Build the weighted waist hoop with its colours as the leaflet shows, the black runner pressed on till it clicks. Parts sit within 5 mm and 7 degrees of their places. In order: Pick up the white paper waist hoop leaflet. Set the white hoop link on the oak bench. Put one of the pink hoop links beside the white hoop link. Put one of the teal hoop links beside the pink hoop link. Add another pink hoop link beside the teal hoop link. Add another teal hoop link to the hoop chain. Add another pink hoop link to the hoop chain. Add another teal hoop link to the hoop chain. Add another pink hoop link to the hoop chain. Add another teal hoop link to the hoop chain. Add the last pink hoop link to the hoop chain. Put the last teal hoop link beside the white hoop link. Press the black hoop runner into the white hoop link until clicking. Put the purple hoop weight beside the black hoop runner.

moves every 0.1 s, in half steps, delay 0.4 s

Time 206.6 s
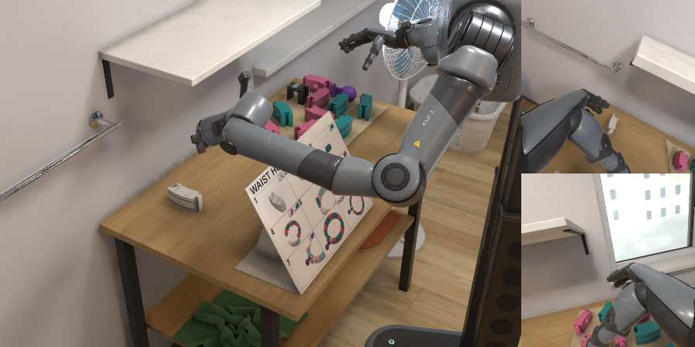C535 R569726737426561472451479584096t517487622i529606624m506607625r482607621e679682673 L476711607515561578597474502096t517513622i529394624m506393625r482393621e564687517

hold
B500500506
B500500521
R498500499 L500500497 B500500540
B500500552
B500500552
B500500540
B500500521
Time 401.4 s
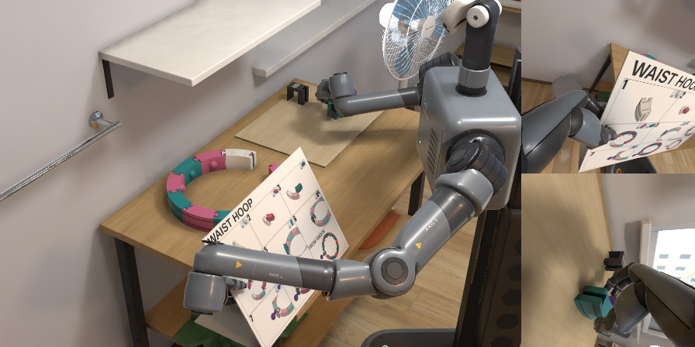C535 R559785769546570555423500564050t517514624i527580625m506580625r484580621e645742713 L486761527566550556574449456000t517461624i524448625m506447624r487446621e560731502

hold
hold
hold
Rt500503500i500497500m500497500r500498500
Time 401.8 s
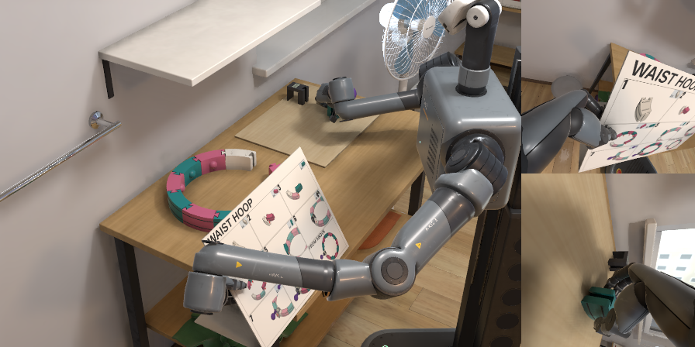C535 R559787769546570555423500564050t517514624i527580625m506580625r484580621e644742713 L486761527566550556574449456000t517461624i524448626m506447624r487446621e560731502

Rt500505500i500495500m500494500r500495500
Rt500505500
Rt500504500i500495500m500494500r500495500
Rt500504500i500495500m500500499r500496500
Rt500499500i499495500r500496500
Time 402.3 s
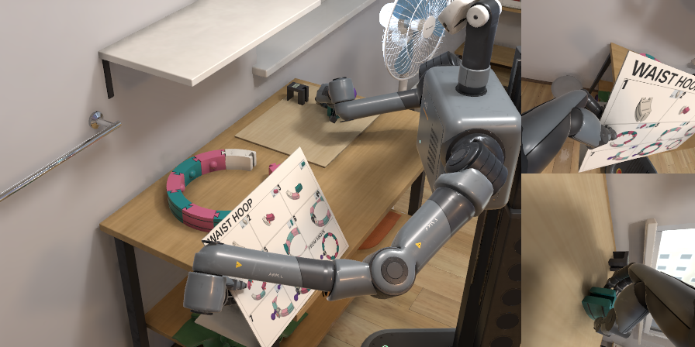C535 R559787769546570555423500564047t517515624i526579625m506578625r485579621e644741713 L486761527566550556574449456000t517461624i524448626m506447624r487446621e560731502

Ri499495500r500496500
Rt500506499i500497499m500497500r500495500
Rt501521496i499491498m500493499
Rt503532491i499485495m500490498
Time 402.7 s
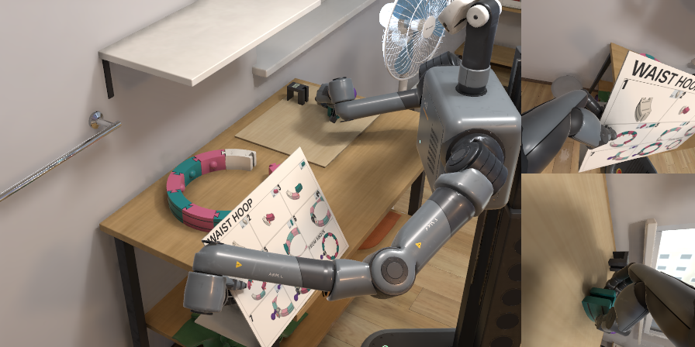C535 R559787769545570555423500564037t517519624i526572625m506574625r485573621e644741713 L486761527566550556574449456000t517461624i524448626m506447624r487446621e560730502

R500496500t504532490i498481494m500490497
R501478501t504532490i498479494m500488497r500495499
R503456500t504531490r500496499
R500432500r500496499
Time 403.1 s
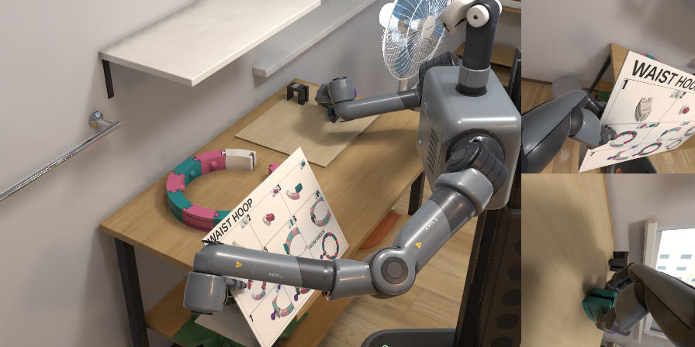C535 R559787769546570555423500564035t516520623i526570625m506573624r486568621e644741713 L486761527566550556574449456000t517461624i524448626m506447624r487446621e560730502

R492418497500498500500t505531490
R459430489500486500500e483480522
R427452481500474500500e465480528
R410470470501468499500e458486526
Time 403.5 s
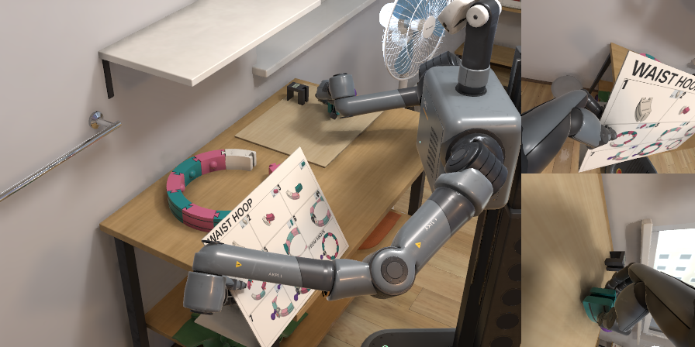C535 R559781769545570555423500563032t515522623i526570625m506572624r486564620e645739714 L486761527566550556574449456000t517461624i524448626m506447624r487446621e560730502

R408482458500464500500e460490522
R412488449500464500500e461492518
R415490443500464500500e463492516
R418494437499464501500e461492515
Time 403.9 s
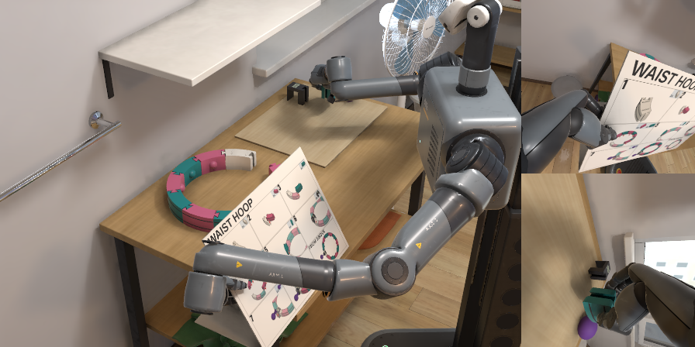C535 R548767766538570561415500553032t515522623i526570625m506572624r486563620e639736719 L486761527566550556574449456000t517461624i524448626m506447624r487446621e560730502

R422498433499464501500t506531489i498479493r500499500
R427498429499464501500
R430500426499466501500
R432502421500466500500
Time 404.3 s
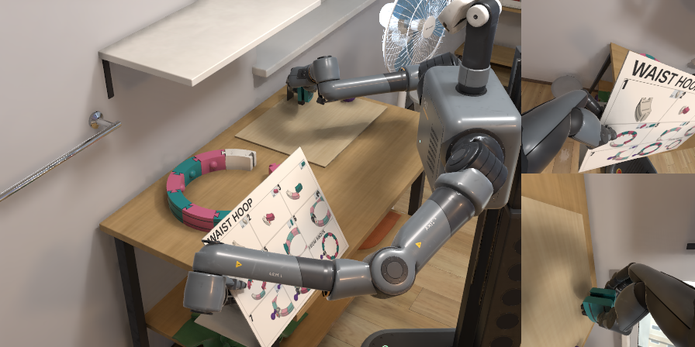C535 R528765755520569569404501528032t515522623i526570625m506572624r486563620e630734723 L486761527566550556574450456000t517461624i524448626m506447624r487446621e560731502

R437502417500464503500
R443502414499464501500
R448504411499466501500
R461508407499466501500e470502501
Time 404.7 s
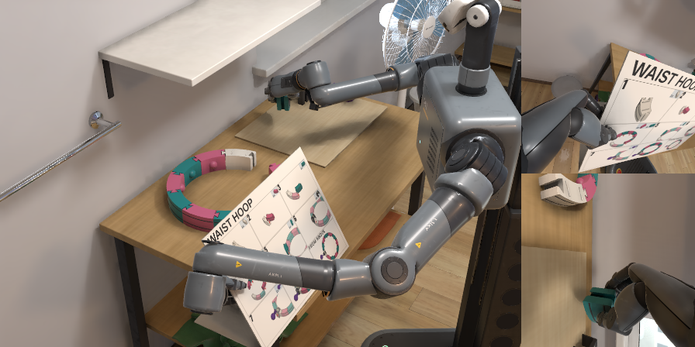C535 R511765739502570572400501502032t516523623i526570625m506572624r486562620e620733725 L486761527566550555574449456000t517461624i524448626m506447624r487446621e560730502

R477510403499464501500
R495510399500464500500
R512512400500466500500
R525516404499470501500
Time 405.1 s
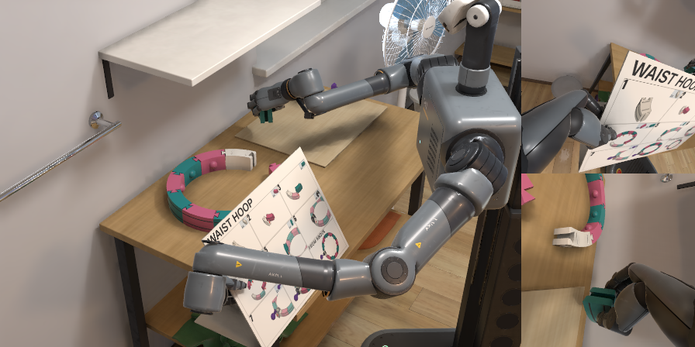C535 R498765720483570570403500476032t516523623i526570625m506572624r486562620e612734725 L486761527566550555574449456000t517461624i524448626m506447624r487446621e560731502

R532520414497472500500
R533518436499478499500
R531516457500486500500
R522518474499492501500t506531490
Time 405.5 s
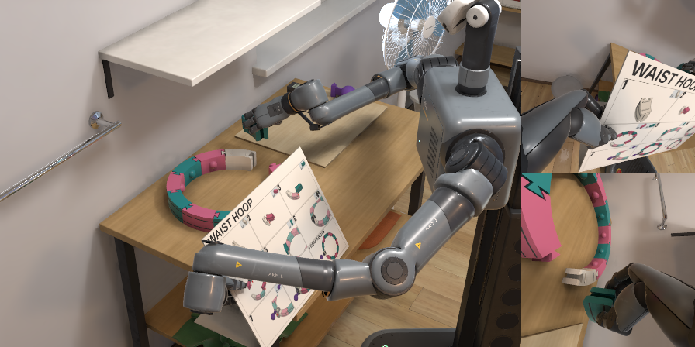C535 R498768698465569563412500452032t516523623i526570625m506572624r486562620e613736724 L486761527566550556574449456000t517461624i524448626m506447624r487446621e560731502

R512518483499494501500
R504510493
hold
hold
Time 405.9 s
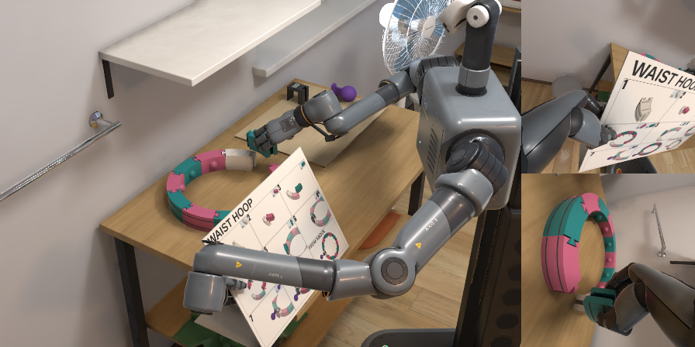C535 R504772684457570557420500440032t516523623i526570625m506571624r486562620e617737723 L486761527566550556574449456000t517461624i524448626m506447624r487446621e560731502

hold
hold
R494508500504492499500
R487514501507488499500
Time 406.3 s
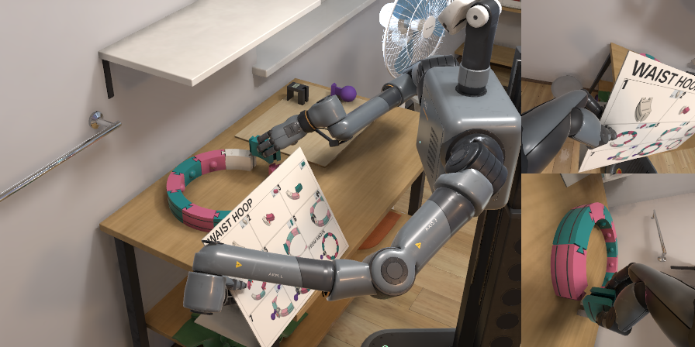C535 R505774683455570556421499438032t517522623i526570625m506571624r486562620e618738723 L486761527566550556574449456000t517461624i524448626m506447624r487446621e560731502

R491510503504492499500
hold
hold
hold
hold
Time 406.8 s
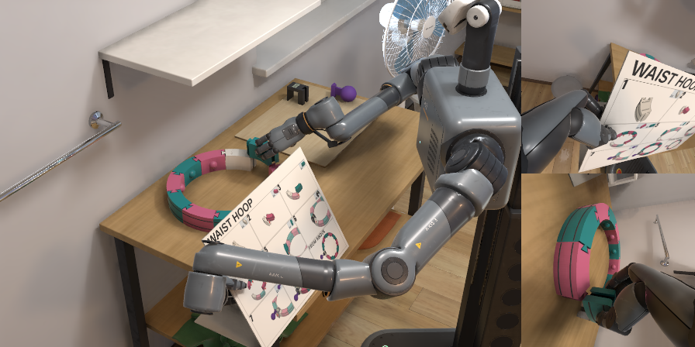C535 R503776683453568556425502434032t517522623i526570625m506571624r486562620e616737723 L486761527566550556574449456000t517461624i524448626m506447624r487446621e560731502

hold
R504500499498498504500
R510502499496496507500
R508506500
R503510500
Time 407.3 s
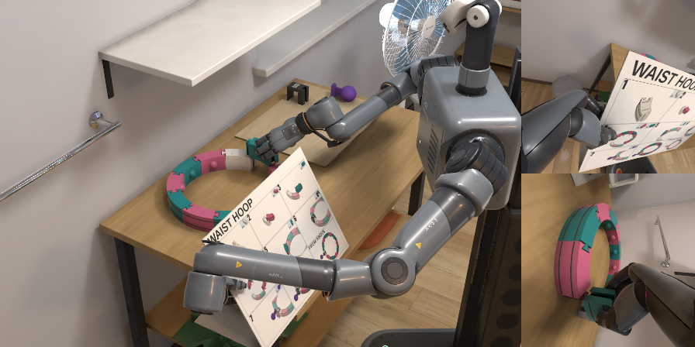C535 R503776683453568556425502434032t517522623i526570625m506571624r486562620e616737724 L486761527566550556574449456000t517461624i524448626m506447624r487446621e560731502

R497512500
R499512499
R500510500
R501510501
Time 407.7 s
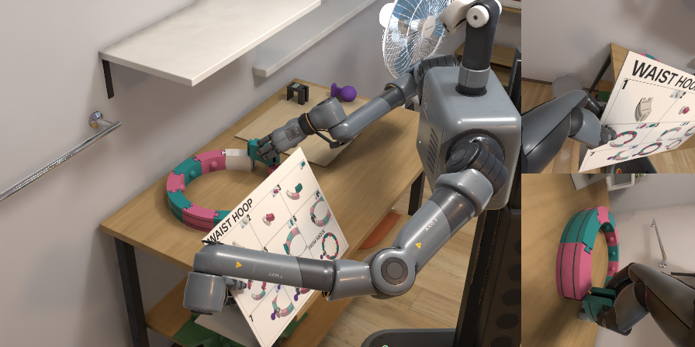C535 R504777683450568553426499432032t517522623i526570625m506571624r486562620e620738723 L486761527566550556574450456000t517461624i524448626m506447624r487446621e560731502

R501510501
R500512500
R500512500
R500510500
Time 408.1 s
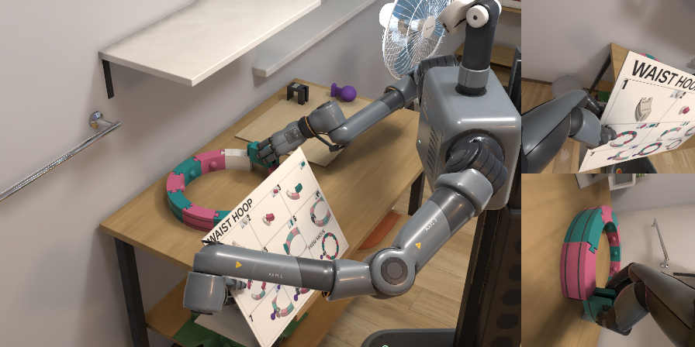C535 R504780683450568553426499432032t517522623i526570625m506571624r486562620e620739722 L486761527566550556574449456000t517461624i524448626m506447624r487446621e560731502

R501510499t503531490m500490496
R500510500
R500510500
R500510500
